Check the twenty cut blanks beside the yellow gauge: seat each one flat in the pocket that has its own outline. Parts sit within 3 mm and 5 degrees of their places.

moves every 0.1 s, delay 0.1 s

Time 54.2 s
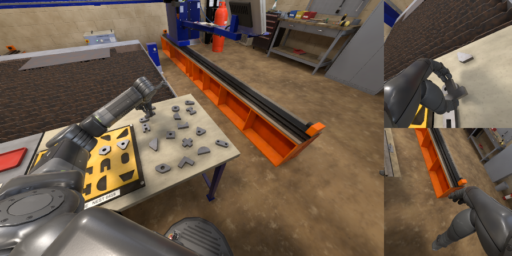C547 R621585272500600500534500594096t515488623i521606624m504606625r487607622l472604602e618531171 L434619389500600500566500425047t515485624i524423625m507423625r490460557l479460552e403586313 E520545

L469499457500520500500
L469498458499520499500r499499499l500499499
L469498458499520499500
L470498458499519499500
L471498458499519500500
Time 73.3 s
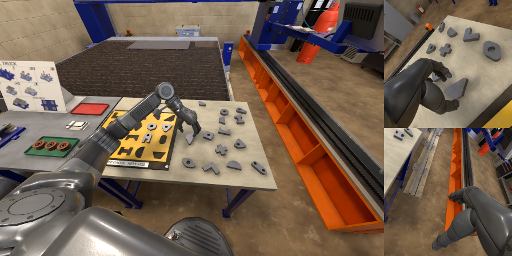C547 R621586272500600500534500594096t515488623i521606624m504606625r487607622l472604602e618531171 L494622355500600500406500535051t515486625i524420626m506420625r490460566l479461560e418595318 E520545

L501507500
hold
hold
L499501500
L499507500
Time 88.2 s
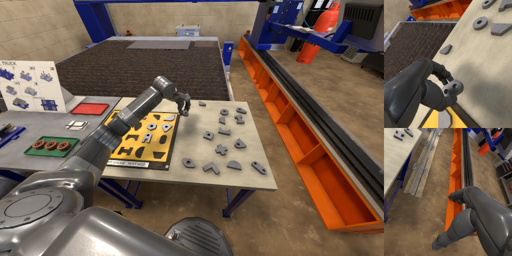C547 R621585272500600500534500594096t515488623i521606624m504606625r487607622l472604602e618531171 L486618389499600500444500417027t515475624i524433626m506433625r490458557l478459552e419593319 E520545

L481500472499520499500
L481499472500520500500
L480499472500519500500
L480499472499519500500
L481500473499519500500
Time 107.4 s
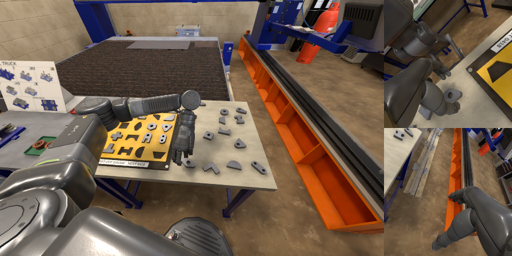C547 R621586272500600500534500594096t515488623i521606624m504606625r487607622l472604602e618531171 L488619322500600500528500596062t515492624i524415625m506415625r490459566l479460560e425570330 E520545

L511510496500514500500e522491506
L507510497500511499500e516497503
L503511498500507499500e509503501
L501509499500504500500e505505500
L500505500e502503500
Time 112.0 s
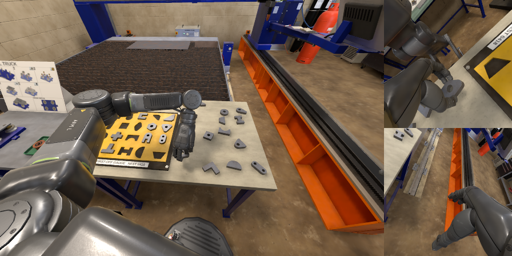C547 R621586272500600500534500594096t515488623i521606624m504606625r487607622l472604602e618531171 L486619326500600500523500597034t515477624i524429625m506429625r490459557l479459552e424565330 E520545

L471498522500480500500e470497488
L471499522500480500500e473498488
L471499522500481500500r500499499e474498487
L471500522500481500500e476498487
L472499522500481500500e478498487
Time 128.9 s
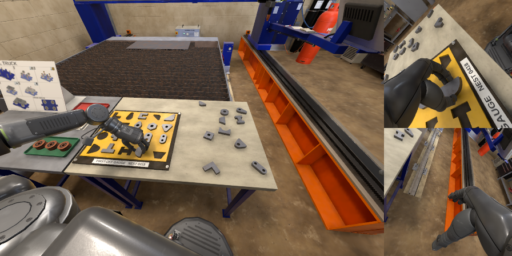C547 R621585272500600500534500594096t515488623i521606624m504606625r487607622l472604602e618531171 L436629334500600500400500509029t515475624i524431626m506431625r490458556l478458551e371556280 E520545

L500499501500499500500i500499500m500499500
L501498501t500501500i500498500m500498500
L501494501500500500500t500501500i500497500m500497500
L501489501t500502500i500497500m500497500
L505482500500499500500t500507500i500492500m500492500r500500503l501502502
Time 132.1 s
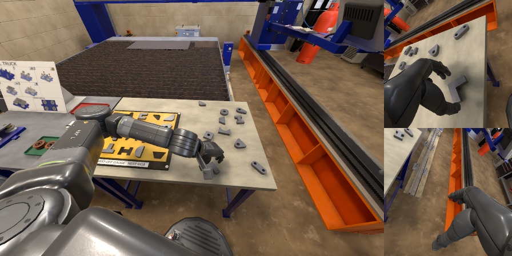C547 R621586272500600500534500594096t515488623i521606624m504606625r487607622l472604602e618531171 L517625314500600500413500451065t515493625i524413626m506413626r490460566l478461560e420576327 E520545

L497500501
hold
hold
hold
L499506500
L499513500
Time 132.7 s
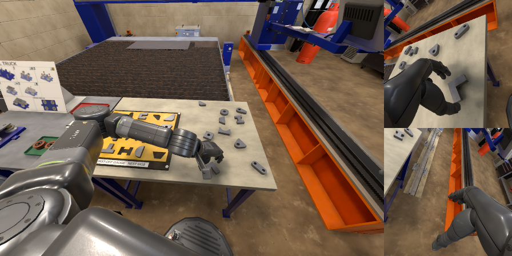C547 R621586272500600500534500594096t515488623i521606624m504606625r487607622l472604602e618531171 L517625314500600500413500451065t515493625i524413626m506413626r490460566l478461560e419576327 E520545

L499514500
L500510500
L500505501
L499502501
hold
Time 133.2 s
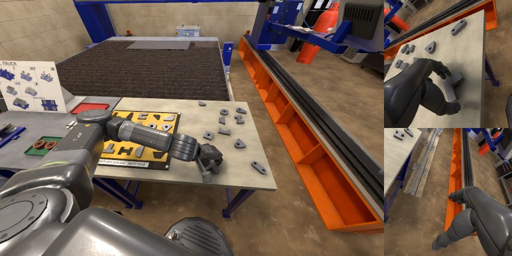C547 R621586272500600500534500594096t515488623i521606624m504606625r487607622l472604602e618531171 L517631314500600500413500451065t515493625i524413626m506413626r490460566l478461560e419579326 E520545

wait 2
Lt500495500i500503500m500505500
hold
Li500504500m500505500
Lt500496500i500504500m500505500
Lt500496500i500504500m500506500
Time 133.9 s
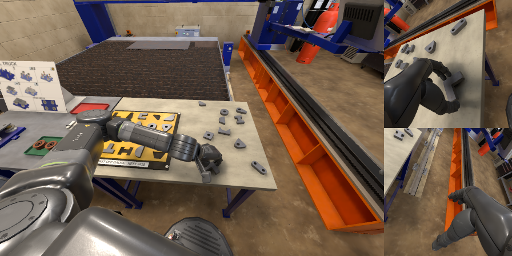C547 R621586272500600500534500594096t515488623i521606624m504606625r487607622l472604602e618531171 L517631314500600500413500451056t515489625i524417626m506418626r490460566l478461560e419579326 E520545

Li500504500m500502500
Lt500501500i500505500m500500499
Li500506500
Lt500495499i500502499m500505499r500500499
Lt500487499i499503499m500507499r500500497l500500498
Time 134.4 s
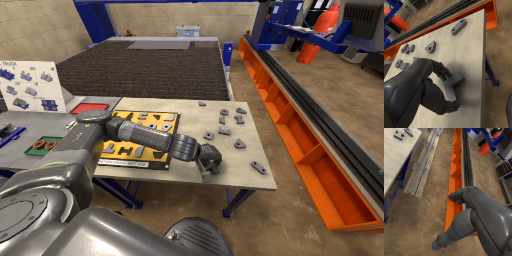C547 R621586272500600500534500594096t515488623i521606624m504606625r487607622l472604602e618531171 L517631314500600500413500451053t515489625i524422626m506420625r490460566l478461560e419579326 E520545

Lt501481498i499506499m500509499l501500497
Lt501483498r500500497
L500497501t501483497i500508499m500509498r500500497l501499497
L500492501r500500497
L498485502500498500500r500500497l500500498
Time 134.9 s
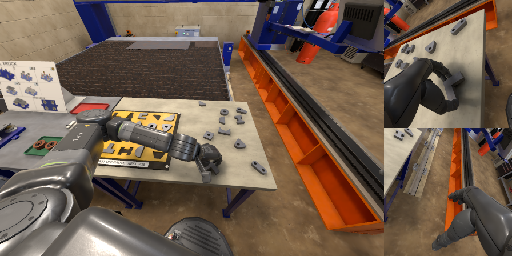C547 R621586272500600500534500594096t515488623i521606624m504606625r487607622l472604602e618531171 L517630314500600500413500451049t516486624i524422625m507422625r490460562l479460556e419579326 E520545

L495479504500493500500r500500497l500500498
L489476510500488500500e496486502
L482477517500484500500t501483498m499509498r500499498l500499498e491485499
L475483524500481500500e481487495
L469490528500481500500
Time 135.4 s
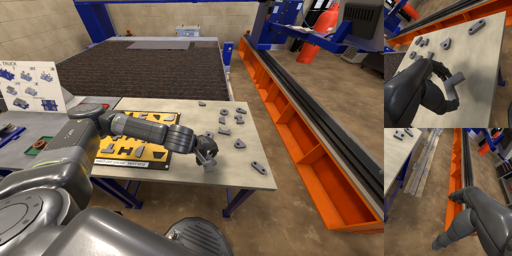C547 R621586272500600500534500594096t515488623i521606624m504606625r487607622l472604602e618531171 L511620319500600500424500435049t516486624i524422625m507422625r490460558l479459553e417574326 E520545

L465495531500480500500r500499499l500499498
L464498531500481500500
L464499531500481500500
L464500530500481500500r499499499
L464500529500480501500
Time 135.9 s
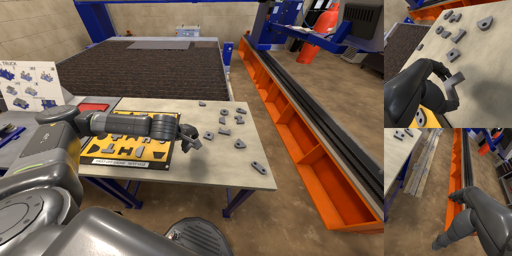C547 R621586272500600500534500594096t515488623i521606624m504606625r487607622l472604602e618531171 L494619335501600500450500413049t516486624i524422625m506422625r490459557l478458551e403571319 E520545

L462499529500480501500e479492486
L463498529500481500500e481491486
L462499529500481500500e484491487
L462499528500481500500
L462499527500481500500
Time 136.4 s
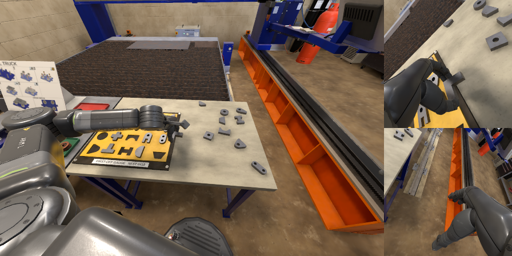C547 R621586272500600500534500594096t515488623i521606624m504606625r487607622l472604602e618531171 L474619350500600500484500401049t516486624i524422625m506422625r490458556l478458551e393567312 E520545

L462499526501481500500
L461499526501480501500
L460499525500480501500
L461499525500481500500
L460499525500481500500
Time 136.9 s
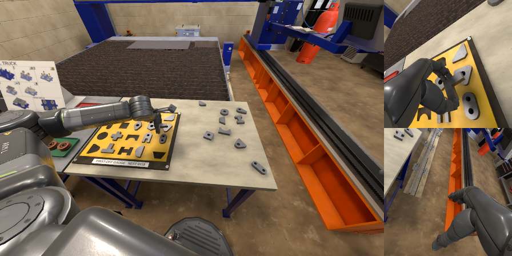C547 R621585272500600500534500594096t515488623i521606624m504606625r487607622l472604602e618531171 L454619363500600500519500402049t516486624i524422625m506422625r490458556l478458551e387565306 E520545

L460499524500481500500
L459499523500480501500
L459499522500480501500
L460499522501481500500e499496499
L459499521501481500500e500497500
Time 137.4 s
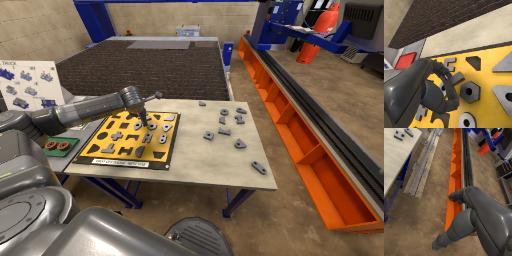C547 R621585272500600500534500594096t515488623i521606624m504606625r487607622l472604602e618531171 L433619375500600499552499414049t516486624i524422625m506422625r490458556l478458551e385564304 E520545

L459498521500481501500e501497502
L459499520500481501500
L459498520501481500500
L459498519501481500500
L458499518500481501500
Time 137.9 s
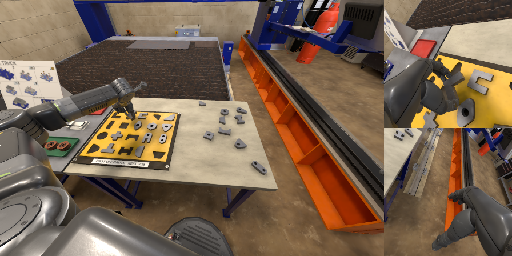C547 R621585272500600500534500594096t515488623i521606624m504606625r487607622l472604602e618531171 L411618386501600500578500437049t516486624i524422625m506422625r490458556l478458551e385563304 E520545

L458499517500481501500
L460500516500480500500
L464501514500480500500
L470504512501481501500
L477506510501483501500
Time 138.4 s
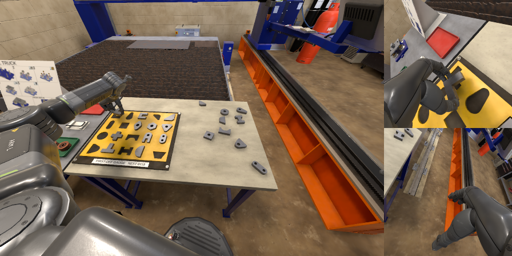C547 R621585272500600500534500594096t515488623i521606624m504606625r487607622l472604602e618531171 L390619394501600499595499468049t516486624i524422625m506422625r490458556l478458551e391565310 E520545

L482509507500485501500
L488509504500487501500
L493509502500491501500
L497508501501495501500
L500506500
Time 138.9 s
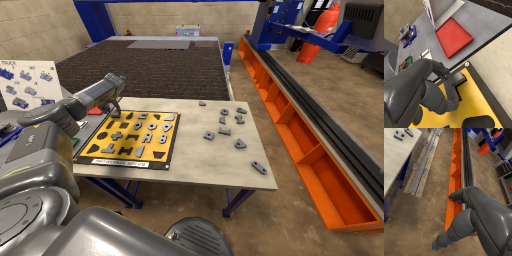C547 R621585272500600500534500594096t515488623i521606624m504606625r487607622l472604602e618531170 L383625397500600500600500490049t516486624i524422625m506422625r490458556l478458551e398568316 E520545

L500502500
L500499500500500500500
hold
hold
Li499508499m500510497r500499499
L501499499
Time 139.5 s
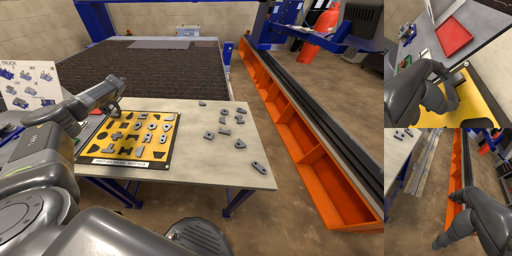C547 R621585272500600500534500594096t515488623i521606624m504606625r487607622l472604602e618531171 L383626397500600500600500491049t516486624i524422625m506422625r490458556l478458551e399569316 E520545

L502498499
L502498499
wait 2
L500499499
hold
L500500500
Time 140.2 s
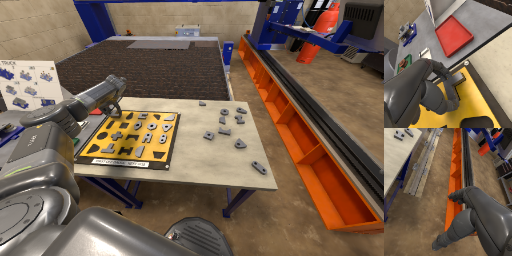C547 R621585272500600500534500594096t515488623i521606624m504606625r487607622l472604602e618531171 L383626397500600500600500491049t516486624i524422625m507422625r490457556l478458551e399569316 E520545

L500501500
L500502500
L500501500e500497500
L501501500
hold
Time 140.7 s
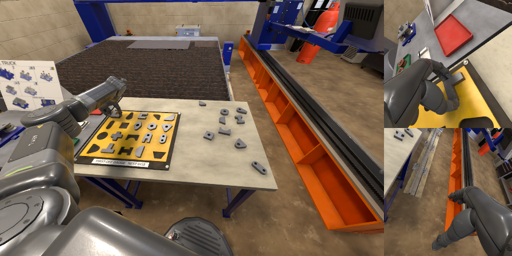C547 R621585272500600500534500594096t515488623i521606624m504606625r487607622l472604602e618531171 L383628397500600500600500491049t516486624i524422625m507422625r490457556l478458551e399569316 E520545

hold
hold
L500499500500501500500t500487498i499505499m500507498
Lt500496500i500502500m500502500
Lt500501500i500499500m500499500
L501497499t500501500i500499500m500499500
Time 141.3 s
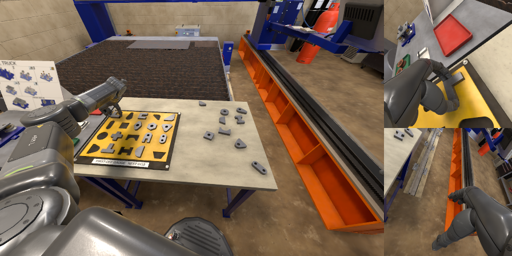C547 R621585272500600500534500594096t515488623i521606624m504606625r487607622l472604602e618531171 L383628397500600500600500490051t516487624i524422625m507422625r490457556l478458551e399568316 E520545

L501493499t500501500i500498500m500498500
L501488499t500502500i500497500m500498500
L505482498500503500500t500504500i500495500m500495500r500501502l500501501
L510478496500508500500t500503500r500501504l500502504
L521482491500513500500r500503504l501502506
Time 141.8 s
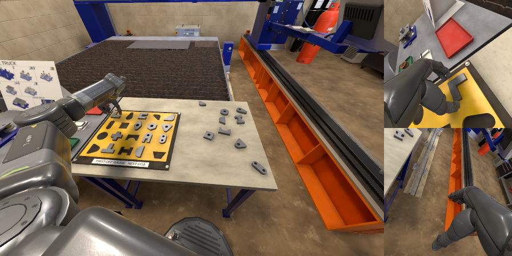C547 R621585272500600500534500594096t515488623i521606624m504606625r487607622l472604602e618531171 L384623396500600500599500487059t516490625i524417625m507417625r490458557l478459551e397567315 E520545

L532489486500516500500r500501505l500500504
L542495482499517500500l500500502
L549498479499517500500t500499500r500500502l500500502
L552499477500517500500r500500502e491496491
L553500477500518499500r500500502
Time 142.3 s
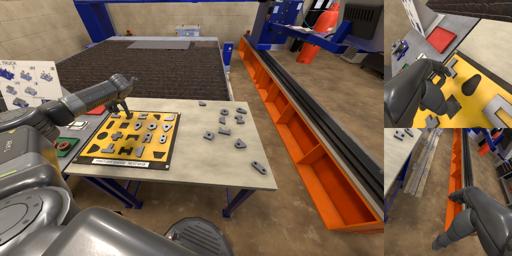C547 R621585272500600500534500594096t515488623i521606624m504606625r487607622l472604602e618531171 L404619388499600500591501460061t515491625i524416625m507416625r490460562l478460557e389565308 E520545

L553500477499517499500r500500502l501500502
L553500477499517500500r500500502
L552500478499517500500r500500502
L552500478499518499500l500501501
L553500478499518499500e509502509
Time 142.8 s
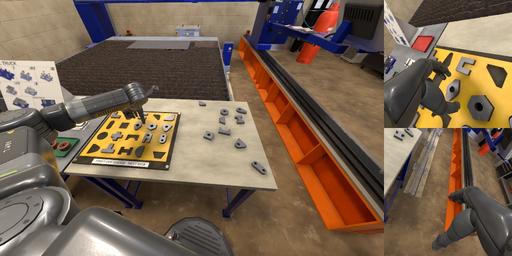C547 R621585272500600500534500594096t515488623i521606624m504606625r487607622l472604602e618531171 L430619375499600500575501433060t516491625i524416625m507416625r490460566l479460559e388565308 E520545

L553500478500517499500e511501511
L552500478500517500500
L552500477499517500500
L552500477499517500500
L552499478500518499500
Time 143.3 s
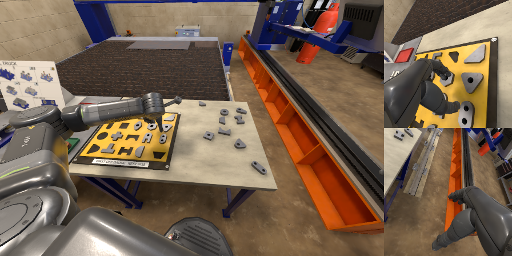C547 R621585272500600500534500594096t515488623i521606624m504606625r487607622l472604602e618531171 L458619363500600500550500414060t516491625i524416625m507416625r490460566l478461560e395567314 E520545

L552500478500518499500e525505517
L552500477499517500500e529504519
L551499478499517500500e532505518
L552500478500518500500e534507517
L551500478500517500500e535506516
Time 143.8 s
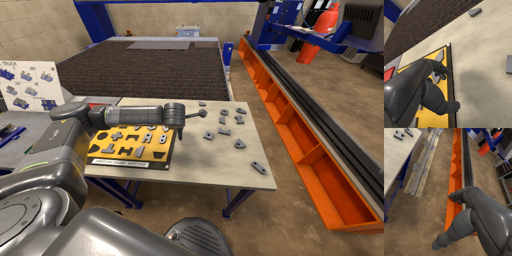C547 R621586272500600500534500594096t515488623i521606624m504606625r487607622l472604602e618531171 L485619352500600500521500402060t516491625i524416625m507416625r490460566l478461560e409571323 E520545

L551500477500517499500e538505515
L551499478500517499500e539504513
L550500478500517500500e540504511
L551500478499517500500e542503509
L551500477499518499500e542503506
